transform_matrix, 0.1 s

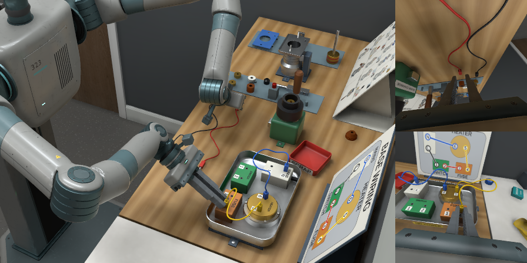R 675 -28 70, 80 4 -60, 5 -100 0, 11. L 521 383 54, -4 70 -71, -100 -5 0, 27. Base. Camera 1069 -911 1245, -34 64 -69, 89 46 0
right matrix: 0.604 0.052 0.796 0.675 0.030 -0.999 0.043 -0.028 0.797 -0.002 -0.604 0.070; gripper: 0.011
left matrix: 0.039 -0.999 -0.036 0.521 -0.708 -0.054 0.704 0.383 -0.705 -0.002 -0.709 0.054; gripper: 0.027
base: 0.000 0.000 0.000

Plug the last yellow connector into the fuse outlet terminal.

right matrix: 0.626 0.061 0.778 0.677 0.033 -0.998 0.051 -0.029 0.779 -0.006 -0.627 0.064; gripper: 0.000
left matrix: 0.038 -0.999 -0.038 0.524 -0.708 -0.053 0.704 0.384 -0.705 0.000 -0.709 0.052
